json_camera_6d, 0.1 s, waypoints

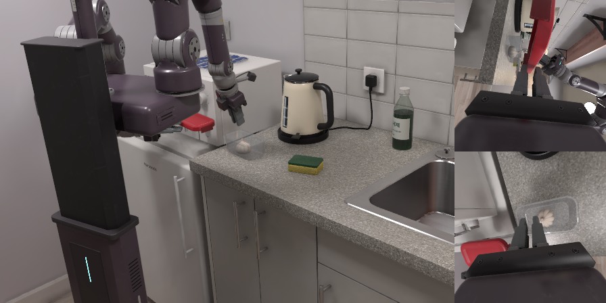R 36 -106 1784, 25 69 68, 60 44 -67, 13. L -169 -89 1843, 99 -3 -15, -8 -92 -39, 15. Camera 696, -8 -92 -38
{"right": {"position": [0.036, -0.106, 1.784], "rotation": [0.762, -0.575, 0.298, 0.596, 0.442, -0.671], "gripper": 0.013}, "left": {"position": [-0.169, -0.089, 1.843], "rotation": [0.128, -0.402, 0.907, -0.085, -0.915, -0.394], "gripper": 0.015}}

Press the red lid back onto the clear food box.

{"right": {"position": [0.023, -0.119, 1.787], "rotation": [0.766, -0.575, 0.288, 0.593, 0.458, -0.663], "gripper": 0.000}, "left": {"position": [-0.165, -0.087, 1.842], "rotation": [0.128, -0.399, 0.908, -0.082, -0.917, -0.391], "gripper": 0.011}}
